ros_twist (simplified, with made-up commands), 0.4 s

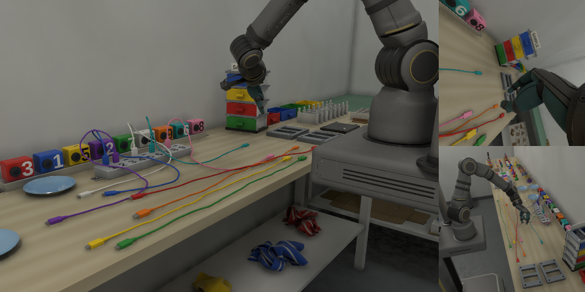R 435 -17 144, -16 -36 -92, 63 -75 19, 11, tips 13 23 104, 13 57 106, 5 37 62. Base. Camera -166 884 326, 62 -74 -26, -77 -64 0

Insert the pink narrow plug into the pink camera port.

twist: {linear: {x: -0.052, y: 0.010, z: -0.053}, angular: {x: -0.43, y: 0.41, z: 0.93}}
gripper: {position: 0.012}
thumb: {thumb_x: 0.000, thumb_y: 0.000, thumb_z: 0.000}
index: {index_x: 0.000, index_y: 0.000, index_z: 0.000}
middle: {middle_x: 0.000, middle_y: 0.000, middle_z: 0.000}
cmd_vel: {linear: {x: 0.000, y: 0.000}, angular: {z: 0.000}}
